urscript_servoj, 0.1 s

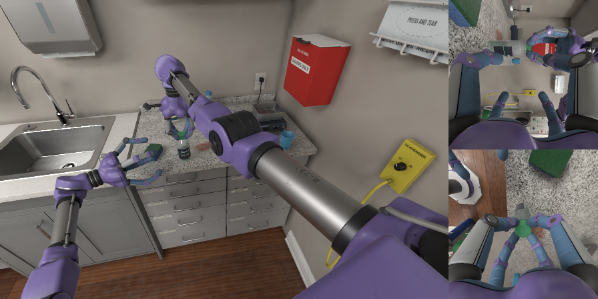R joints 79 -5 21 42 -124 105, 808 -192 1046, 1 0 -100, 55 -84 0, 31, tips 0 -25 179, 25 0 178, -1 25 178, -25 1 178. L joints 41 -4 49 -121 94 -72, 748 -46 1020, 16 -99 -1, 71 11 70, 114, tips 0 67 179, 68 0 179, 0 -67 178, -68 0 178. Head -27 40. Camera 96 -39 1540, 69 -35 -64, -45 -89 0
servoj([1.3739, -0.0880, 0.3702, 0.7345, -2.1623, 1.8298]) # right
rq_move(215) # right
set_thumb([0.000, -0.025, 0.179]) # right
set_index([0.025, 0.000, 0.178]) # right
set_middle([-0.001, 0.025, 0.178]) # right
set_ring([-0.025, 0.001, 0.178]) # right
servoj([0.7104, -0.0623, 0.8589, -2.1195, 1.6384, -1.2624]) # left
rq_move(106) # left
set_thumb([0.000, 0.067, 0.179]) # left
set_index([0.068, 0.000, 0.179]) # left
set_middle([0.000, -0.067, 0.178]) # left
set_ring([-0.068, 0.000, 0.178]) # left
set_head([-0.4695, 0.6909])

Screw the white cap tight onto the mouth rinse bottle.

rq_move(235) # right
set_thumb([0.000, -0.012, 0.172]) # right
set_index([0.008, -0.002, 0.170]) # right
set_middle([-0.001, 0.009, 0.169]) # right
set_ring([-0.004, 0.000, 0.167]) # right
set_middle([0.000, -0.066, 0.178]) # left
set_head([-0.4719, 0.6903])
